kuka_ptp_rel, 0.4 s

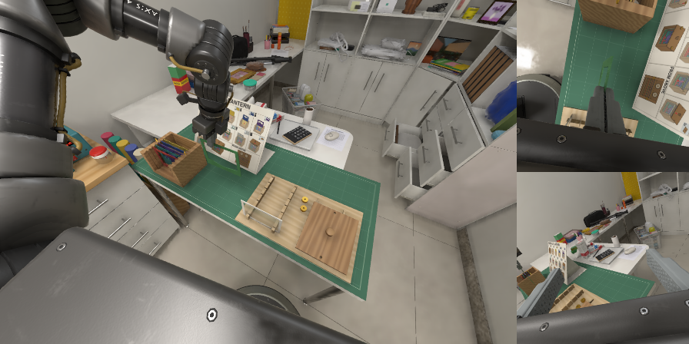R joints -39 57 65 132 -38 17 -89, 413 -438 383, 83 56 -7, 54 -83 -15, 110. L joints 130 27 -132 113 -73 18 63, 502 314 272, 5 27 -96, 98 -19 0, 1. Torso joints 706. Base. Head 18 49. Camera 124 24 644, 62 20 -76, 31 -95 0

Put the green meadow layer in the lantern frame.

R: PTP_REL {A1 0.03, A2 0.08, A3 0.00, A4 0.12, A5 0.01, A6 -0.14, A7 0.11}
L: PTP_REL {A1 3.69, A2 10.82, A3 -5.43, A4 -4.17, A5 -2.36, A6 -2.09, A7 -15.55}
L: GRIP(0.0)
